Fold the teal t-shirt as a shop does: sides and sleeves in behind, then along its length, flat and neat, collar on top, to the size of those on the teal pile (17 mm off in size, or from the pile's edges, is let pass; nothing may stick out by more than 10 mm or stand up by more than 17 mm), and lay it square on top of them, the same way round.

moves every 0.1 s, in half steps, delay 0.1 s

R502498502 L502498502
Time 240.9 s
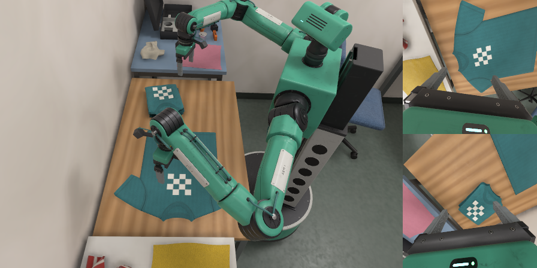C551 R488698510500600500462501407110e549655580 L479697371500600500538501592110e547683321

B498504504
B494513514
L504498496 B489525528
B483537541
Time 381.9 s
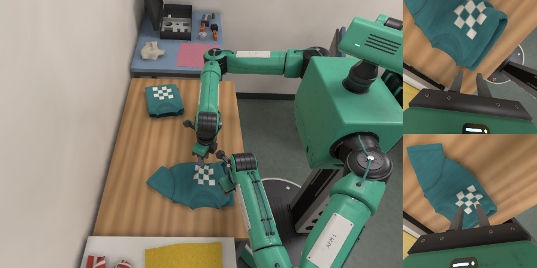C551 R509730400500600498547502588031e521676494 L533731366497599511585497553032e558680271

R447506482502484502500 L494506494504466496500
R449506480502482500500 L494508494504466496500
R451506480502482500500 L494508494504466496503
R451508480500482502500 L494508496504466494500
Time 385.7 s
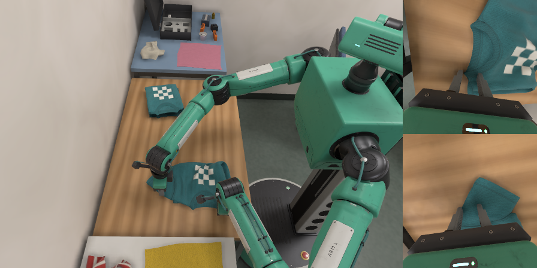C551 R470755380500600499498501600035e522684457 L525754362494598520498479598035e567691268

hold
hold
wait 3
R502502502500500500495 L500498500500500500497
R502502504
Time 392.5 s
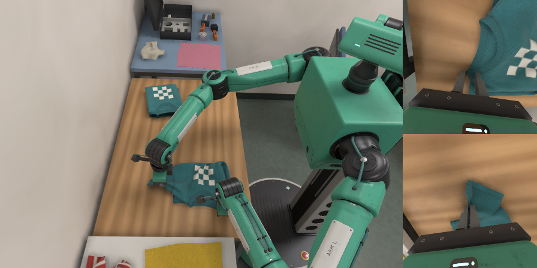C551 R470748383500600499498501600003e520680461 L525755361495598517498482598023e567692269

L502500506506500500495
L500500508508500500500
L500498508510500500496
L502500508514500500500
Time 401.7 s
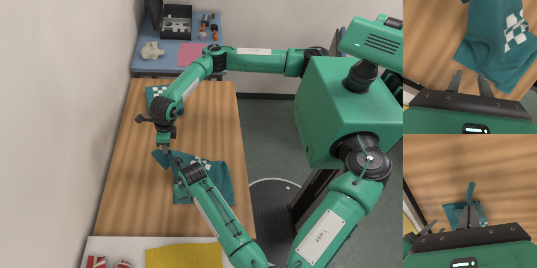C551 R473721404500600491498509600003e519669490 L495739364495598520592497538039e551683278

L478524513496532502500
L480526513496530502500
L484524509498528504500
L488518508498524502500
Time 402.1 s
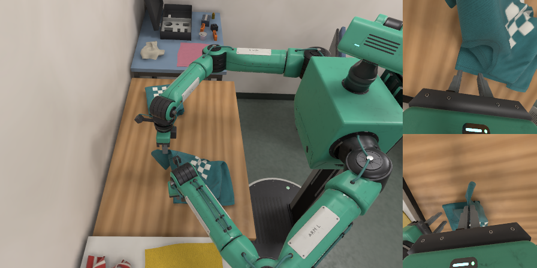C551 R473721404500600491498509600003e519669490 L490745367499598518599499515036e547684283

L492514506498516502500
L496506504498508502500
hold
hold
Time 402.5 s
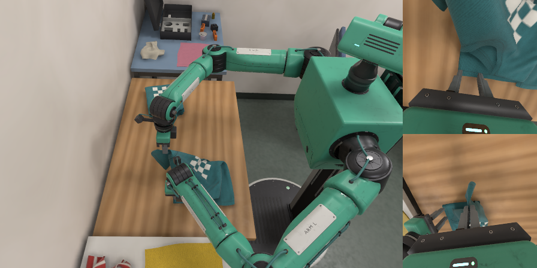C551 R473721404500600491498509600003e519669490 L488749368500599517600500502036e545685286

hold
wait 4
L502504502
L502508502498500500500
L502514502496500500500
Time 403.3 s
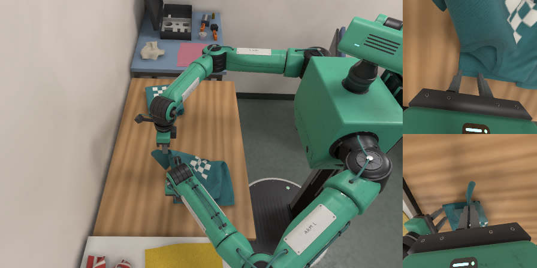C551 R473721404500600491498509600003e519669490 L488749368499599517600500502036e545685286

L500518502494500500500
L500520502492500500500
L500518502492500500500
L502516502
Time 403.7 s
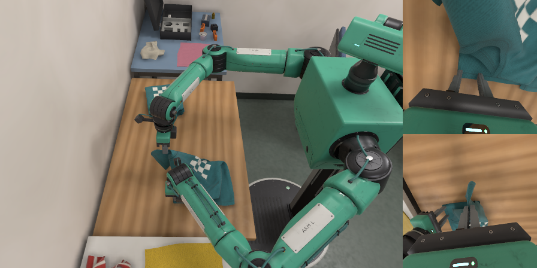C551 R473721404500600491498509600003e519669490 L488753368500599513600500502036e544687288

L502512502496500500500
hold
hold
hold
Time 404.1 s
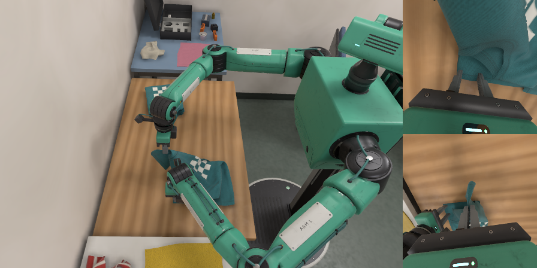C551 R473721404500600491498509600003e519669490 L488755368500599510600500502036e543687289

L502502500500500500493
hold
hold
hold
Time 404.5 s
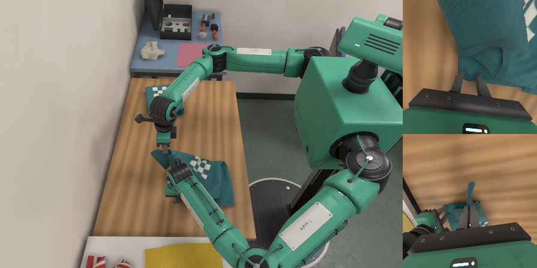C551 R473721404500600491498509600003e519669490 L488755368500599510600500502029e543687289

L502502500500500500495
hold
hold
hold
L502502500500500500495
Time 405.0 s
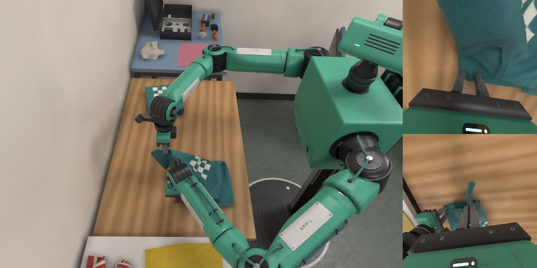C551 R473721404500600491498509600003e519669490 L488755368500599510600500502025e543687289

hold
hold
hold
L504502500500500500494
hold
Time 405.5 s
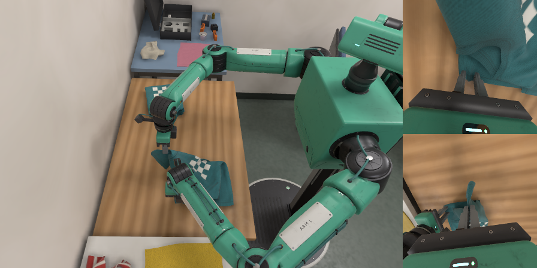C551 R473721404500600491498509600003e519669490 L488755368500599510600500502020e543687289

hold
hold
L502502500500500500496
hold
hold
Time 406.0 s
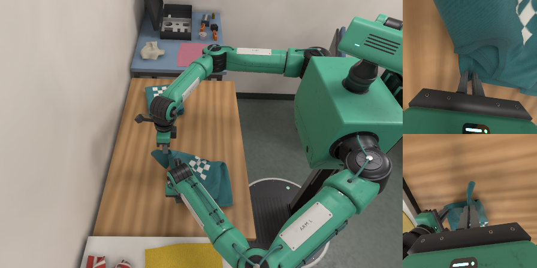C551 R473721404500600491498509600003e519669490 L488755368499599510600500502010e543687289

hold
L502502500500500500496
hold
L502502500500500500503
hold
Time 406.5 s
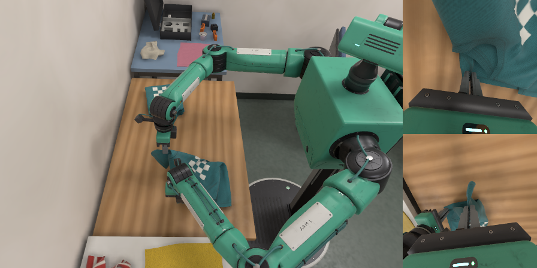C551 R473721404500600491498509600003e519669490 L488755368499599510600500502005e543687289

L502502500500500500495
hold
hold
hold
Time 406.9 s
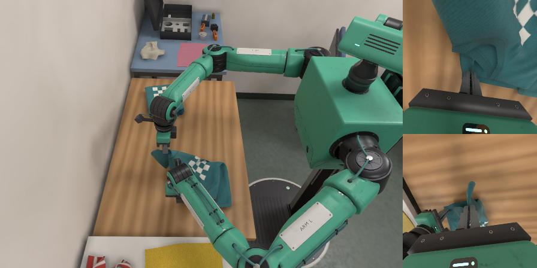C551 R473721404500600491498509600003e519669490 L488755368499599510600500502003e543687289

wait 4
R502490504500492500500 L504494500
R504480508502484502500 L504484498
R506468514502478502500 L504472496498500500500
R509462518504472502500 L504462496498500502500
R509458520504466504500 L504456496498500502500
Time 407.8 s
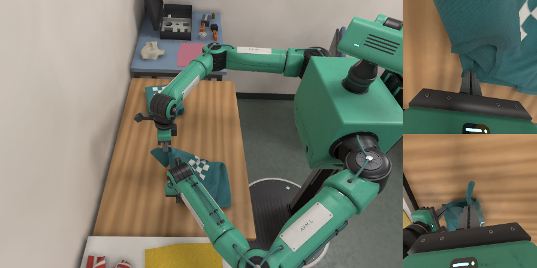C551 R473718405500600492491508599003e519667491 L488754368500599510600500502003e543686289

R509456520504464504500 L502454494498500502500
R507454520504464504500 L502450494496500502500
R507454520504464504500 L502450494e494474498
R507454520504464504500 L502452494498500502500e496472496
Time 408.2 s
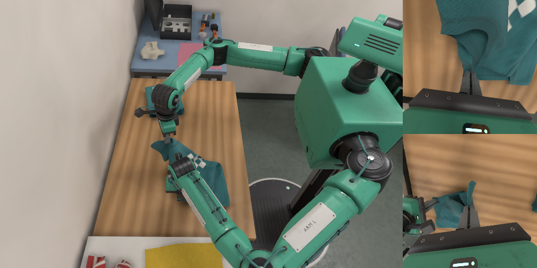C551 R474709409499600495464505593003e520662494 L488743366498600508600502502003e543682287

R509454520504464504500 L500450494498500502500
R509454520504464504500 L500450494496500502500
R507454520504462504500 L498450494
R505456520504462504500 L500450494498500502500
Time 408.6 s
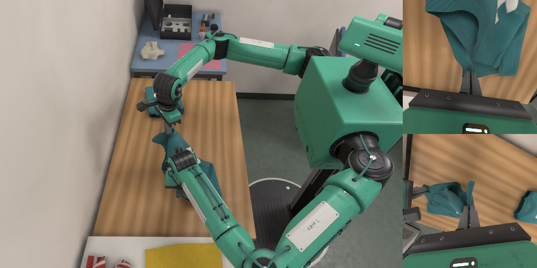C551 R475700413497600497441501581003e520656497 L488733365496600507600504502003e543677286

R505456520504464504500 L500448494498500502500
R507454520504464504500 L500448494496500504500
R507452520504464504500 L496448494
R507454522504464504500 L496446494498500504500
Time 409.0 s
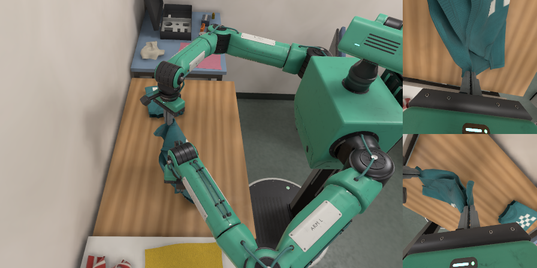C551 R476692416495600499424497565003e521651499 L487724363495600505600505502003e542672285

R505452524506464504500 L496442492498500504500
R505450526506462504500 L496440492498498504500
R505450524504462504500 L494440494498498504500e496468500
R503450526504464504500 L494438494496500504500
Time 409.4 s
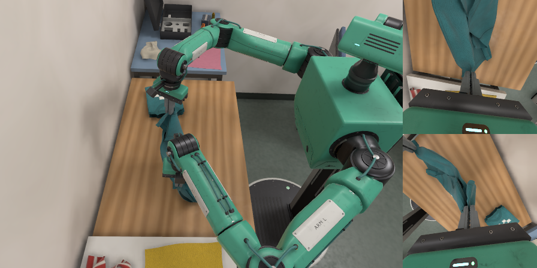C551 R477681421492600501409492540003e523646502 L486711362492600504600508502003e542667284

R501450526504464504500e510466514 L492438494496500504500
R501448526504464504500e515450516 L492438494498500504500
R501454524504466504500e515458516 L492444494498500504500
R502472514502478502500 L496462496
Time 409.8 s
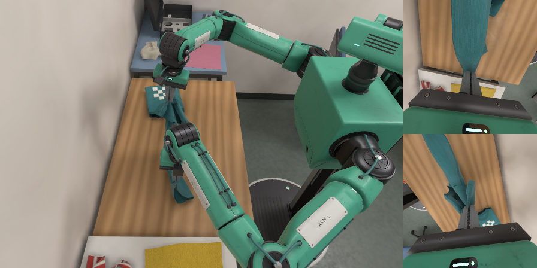C551 R477671426489599501402489514003e525638506 L484699360489599502599511502003e542660284

R502488506
L500498502
hold
hold
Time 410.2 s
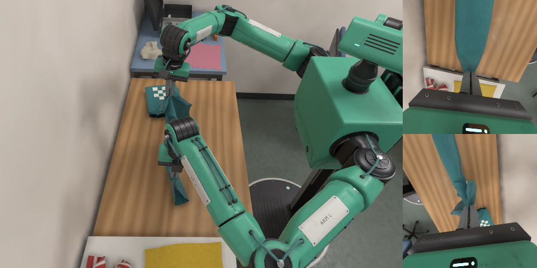C551 R477668428488599501401488505003e526636507 L483694360488599502599512502003e541658285

R502480510502484502500 L498476498500500502500
R499464520502470504500 L492454494498500504500
R497456522504464506500 L490442494498500504500
R497458522504462504500e510474508 L488444496498500504500
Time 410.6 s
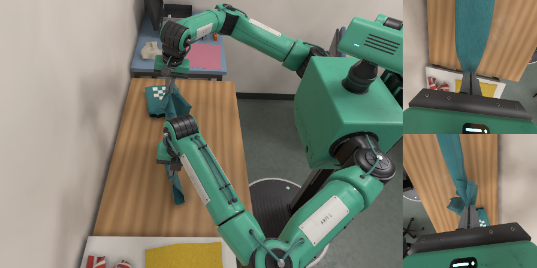C551 R476664430487599501401487494003e527634508 L482690359487599502599513502003e541656285

R495460516504462504500e514462506 L486448494498500506500
R492464514504464504500e512470504 L486452492
R490468512504464504500 L488458492498498504500
R488470510506464506500 L486462492498498506500
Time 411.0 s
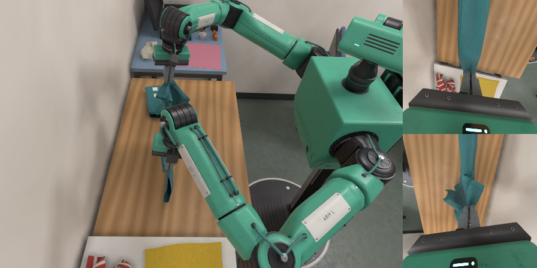C551 R475656433484599500406485468003e530628510 L479679358484599501599516502003e540651287

R484472509508464506500 L482464495498500506500
R482474509510464506500 L480466495498500506500
R480476509510464506500 L478466497498500506500
R478476509510464506500 L474466497500500506500
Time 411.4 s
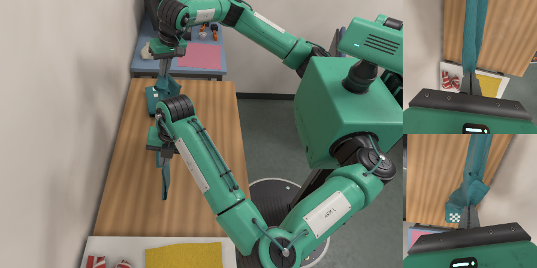C551 R471651435481598500419484444003e530626509 L475672356481598499598519502003e539648288

R474476507508464506500 L470468499500500506500
R470476507508466508500 L468470499500500508500
R468478507510466508500 L464470499498500508500
R466478507510464506500 L462470499498500506500
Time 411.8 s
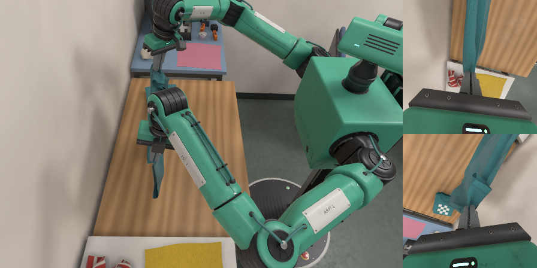C551 R466647436478597501434486426003e530624507 L469667356478597499597522502003e538645291

R462480507510464506500 L458472501500500506500e487478526
R460482507510466508500 L456474502500500508500e487480526
R458482505510466508500 L454474502500500508500
R456482504510464506500 L454476504498500506500
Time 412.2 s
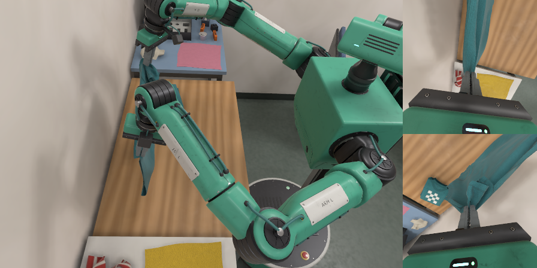C551 R457642438473596502458490410003e529623503 L459660356473596499596527502003e536641296

R454486502510464506500 L450478504498500506500
R454488502508464508500 L450480504500500508500
R454490502508466508500 L452482502500500508500
R458490499508470506500 L456484504500500506500
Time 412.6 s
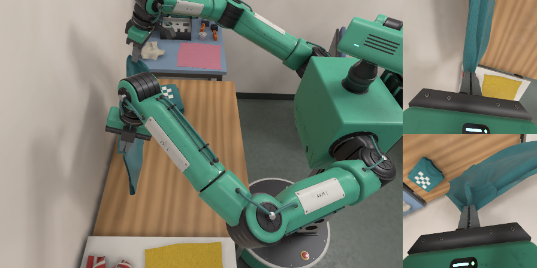C551 R448640438469595501479494402003e528622497 L450657356470595499595530502003e532638302

R466492497508476504500 L464488501500500506500
R476494499506482504500 L474492501
R488496500502490504500 L488496500
R500498500500496502500 L498496502
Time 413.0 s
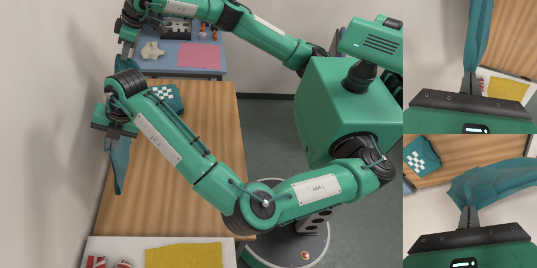C551 R439638438466594500500500400003e526622491 L440655356466594499594534502003e530637308

R504498502
hold
hold
hold
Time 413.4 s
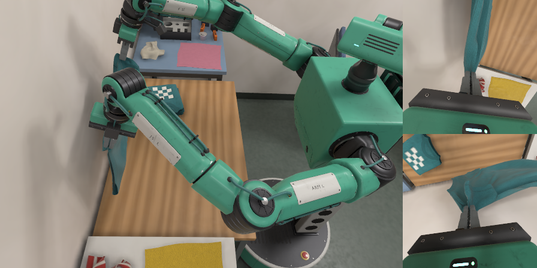C551 R438638438466594499502500400003e526622491 L440654356466594499594534502003e530637308

R504498498
hold
L504498500
hold
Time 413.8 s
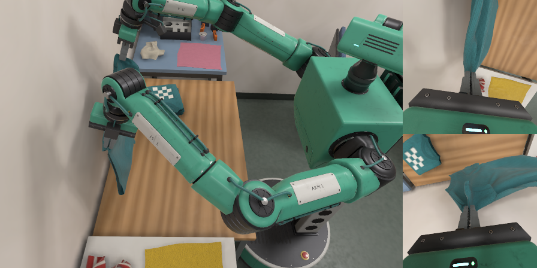C551 R438638437466594499502500400003e526622490 L440654356466594499594534502003e530637308

hold
hold
hold
hold
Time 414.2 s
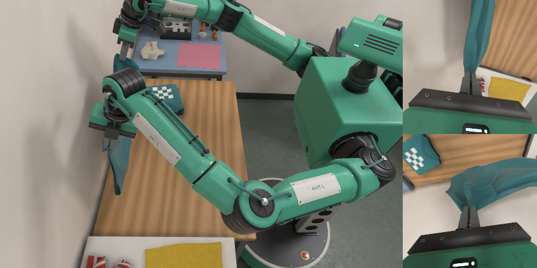C551 R438638437466594499502500400003e526622490 L440654356466594499594534502003e530637308

hold
hold
hold
hold
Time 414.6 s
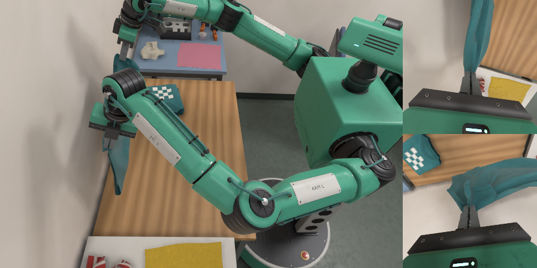C551 R438638437466594499502500400003e526622490 L440654356466594499594534502003e530637308

hold
hold
hold
hold
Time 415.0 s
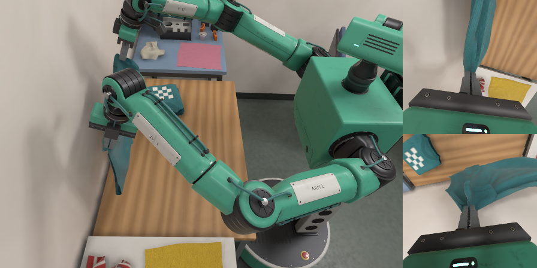C551 R438638437466594499502500400003e526622490 L440654356466594499594534502003e530637308

hold
hold
hold
hold
